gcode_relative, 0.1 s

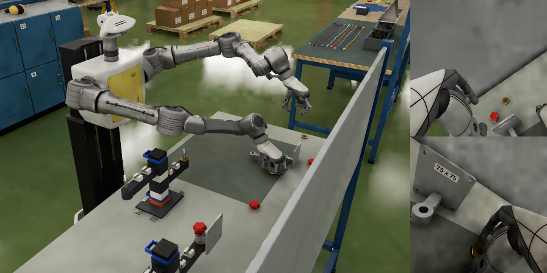R 801 110 3, 1 0 -100, 99 -16 1, 21, tips 15 24 122, 17 77 123, 7 47 80, -11 43 72. L 827 221 246, 0 0 -100, -100 -3 0, 23, tips 15 -24 122, 17 -78 124, 7 -47 80, -11 -44 71. Base. Camera 1229 -1189 940, -44 75 -50, 86 51 1

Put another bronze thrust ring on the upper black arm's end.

T1 G91 G1 X0.0 Y0.0 Z0.0 A0.0 B0.0 C0.0 S15.9
T2 G91 G1 X0.0 Y0.0 Z0.0 A0.0 B0.0 C0.0 S22.1
